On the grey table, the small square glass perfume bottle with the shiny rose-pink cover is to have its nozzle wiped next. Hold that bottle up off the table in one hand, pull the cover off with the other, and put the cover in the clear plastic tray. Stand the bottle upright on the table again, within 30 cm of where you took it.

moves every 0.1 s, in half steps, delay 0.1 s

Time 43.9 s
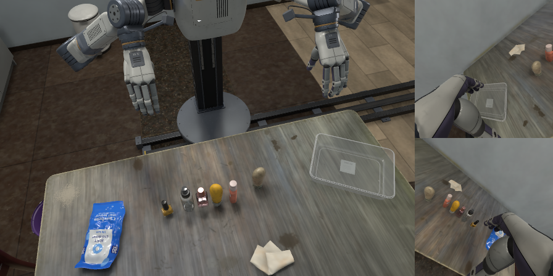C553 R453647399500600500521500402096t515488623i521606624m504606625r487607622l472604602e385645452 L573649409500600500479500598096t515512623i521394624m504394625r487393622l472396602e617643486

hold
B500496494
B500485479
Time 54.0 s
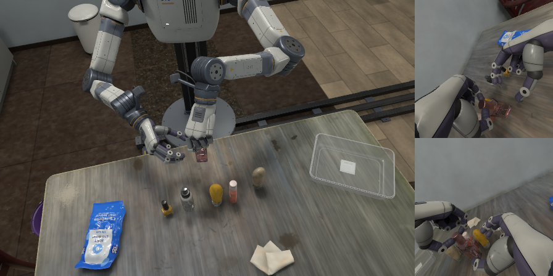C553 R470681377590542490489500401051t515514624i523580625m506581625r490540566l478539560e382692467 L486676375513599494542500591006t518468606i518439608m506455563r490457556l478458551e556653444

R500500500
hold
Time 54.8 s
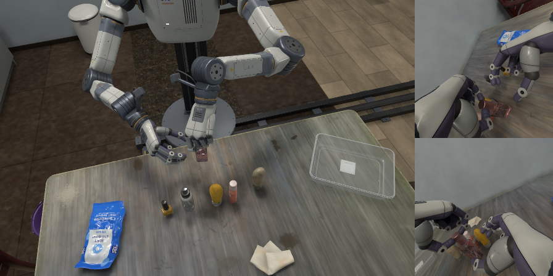C553 R472682376591542495494500400047t515516624i523578625m506579625r490540566l478539560e383690465 L486676375513599494542500591006t518468606i518439608m506455563r490457556l478458551e556653444

R550524491500482500500t500504500i500496500m500496500
R552524497500490500500t500504500i500495500m500496500
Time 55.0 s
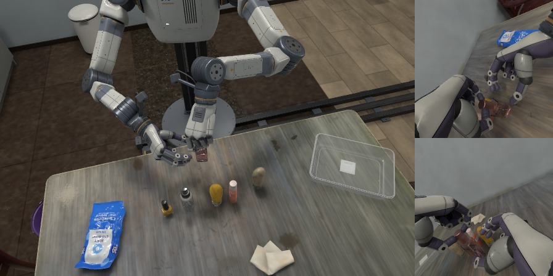C553 R477684375591542502502500400042t515518624i523575625m506576625r490540566l478539560e385688462 L486676375513599495542500591006t518468606i518439608m506455563r490457556l478458551e556653444

R542520501m500496500e534512496
R530512502t500504500i500495500m500496500
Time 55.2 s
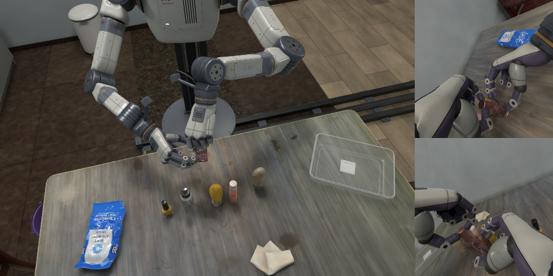C553 R481687375591542505505500400037t515521624i523572625m506574625r490540566l478539560e389689461 L486676375513599495542500591006t518468606i518439608m506455563r490457556l478458551e556653444

R514506502t500504500m500496500
Rt500501500i500499500m501500500
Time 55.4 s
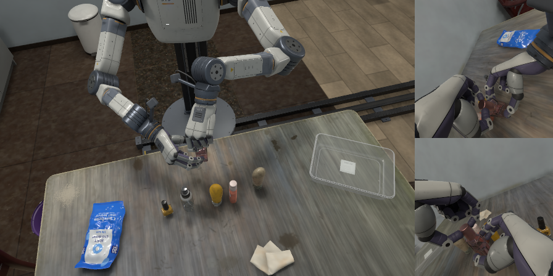C553 R484687375591542505505500400033t515523624i523569625m506571625r490540566l478539560e390690461 L486676375513599495542500591006t518468606i518439608m506455563r490457556l478458551e556653444

Rt500506499i500497500m500497500r500500499l501500499
Rt500501500i500499500m500499500r500500499
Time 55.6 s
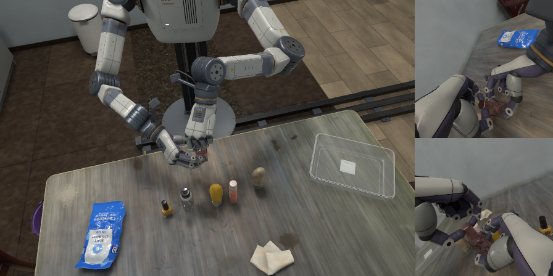C553 R484688375591542504505500400031t515524624i523569625m506571625r490540566l478539560e390690461 L486676375513599495542500591006t518468606i518439608m506455563r490457556l478458551e556653444

Rt500507498i500496499m500497499
Rt500503500i500495500m500496500r500500501
